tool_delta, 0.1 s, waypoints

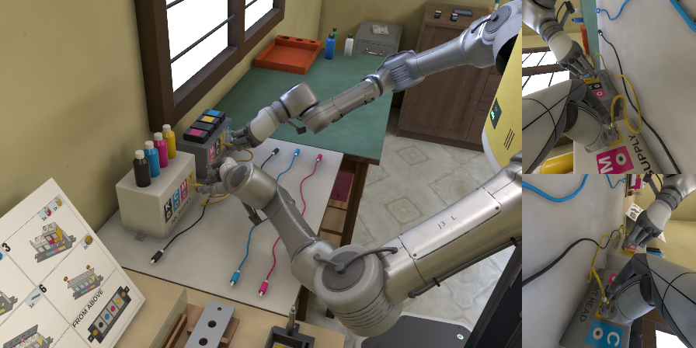R -53 667 1073, -78 56 28, -34 0 -94, 1, tips 16 38 134, 18 61 136, 7 49 68, -11 47 60. L -116 666 874, -79 55 27, -32 1 -95, 0, tips 17 -39 133, 18 -63 135, 7 -48 67, -11 -47 60. Base. Camera 727, 2 58 81, 100 -4 0

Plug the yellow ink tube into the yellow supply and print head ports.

R499500501500500500499t505529488i505471486r500500500 L500500501500500500501t504474489i504527488m500500501r500500500 B500500500
